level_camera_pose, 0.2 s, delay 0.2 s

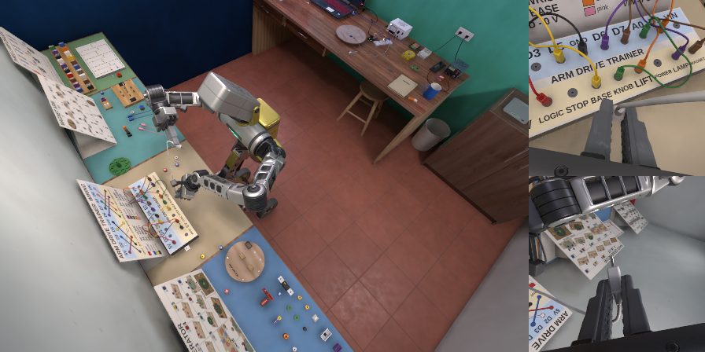R -280 780 540, 41 34 -85, 58 -81 -5, 11. L -331 1097 463, -63 77 -7, -9 1 100, 11. Base. Camera 1245, 7 88 47, 100 -8 0
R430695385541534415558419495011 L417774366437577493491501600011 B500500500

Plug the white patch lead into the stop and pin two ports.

R418714383524547415571432482000 L413772338434575491487501599000
